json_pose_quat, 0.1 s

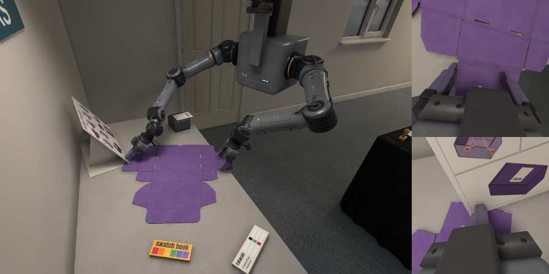R 733 -296 29, 69 -27 -67, -37 -93 0, 0. L 397 62 23, 23 -36 -90, -66 -74 12, 94. Base. Camera 1089 632 760, -59 -59 -55, -71 70 2
{"right": {"position": [0.733, -0.296, 0.029], "rotation": [0.078, 0.898, -0.169, 0.400], "gripper": 0.000}, "left": {"position": [0.397, 0.062, 0.023], "rotation": [0.131, 0.916, -0.337, 0.176], "gripper": 0.094}, "base": [0.000, 0.000, 0.000]}

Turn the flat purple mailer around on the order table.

{"right": {"position": [0.739, -0.296, 0.027], "rotation": [0.074, 0.898, -0.167, 0.400]}, "left": {"position": [0.389, 0.056, 0.022], "rotation": [0.142, 0.916, -0.335, 0.167]}}
